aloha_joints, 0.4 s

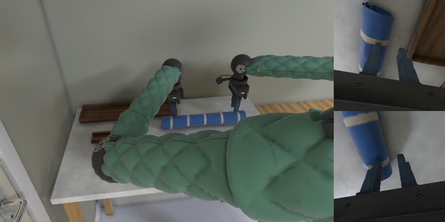R joints 65 23 -81 82 -113 86 -24, 838 -17 60, -1 0 -100, 99 -13 -1, 28. L joints 50 35 -53 82 57 -95 -63, 875 268 60, 0 -1 -100, 99 -13 0, 29. Torso joints 846. Base. Camera -28 496 714, 80 -18 -57, -23 -97 -2
[0.867, 0.606, -0.923, 1.426, 0.986, -1.651, -1.092, 0.26, 1.137, 0.405, -1.413, 1.437, -1.964, 1.495, -0.426, 0.26, 0.846, 0.000, 0.000, 0.000]

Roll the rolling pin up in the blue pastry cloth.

[0.884, 0.585, -0.922, 1.439, 0.967, -1.653, -1.069, 0.62, 1.143, 0.391, -1.414, 1.389, -1.967, 1.480, -0.456, 0.26, 0.846, 0.000, 0.000, 0.000]
